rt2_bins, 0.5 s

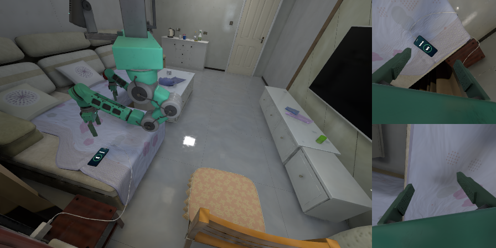R 279 -540 611, 0 0 -100, 0 100 0, 104. L 307 121 741, 0 0 -100, 0 100 0, 104. Base. Camera 4 876 1334, -28 -73 -63, -95 29 9

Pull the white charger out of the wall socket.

0 128 128 128 128 128 128 0 128 128 128 128 128 128 0 140 134 108
